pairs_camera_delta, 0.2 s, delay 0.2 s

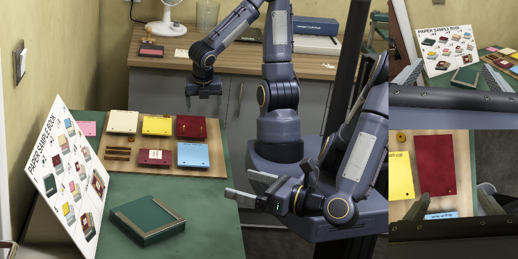R 32 -75 2025, 3 69 72, 100 -5 0, 88. L 105 120 1344, -88 -22 42, 47 -27 84, 110. Base. Camera 966, 9 -89 -44

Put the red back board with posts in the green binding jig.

R: position x=-23 y=+0 z=+6 rotation rx=+2.6 ry=-2.6 rz=+4.8 | L: position x=+0 y=+0 z=+0 rotation rx=+0.0 ry=-0.1 rz=+0.0 | base forward=+0 left=+0 turn_left=+0.0
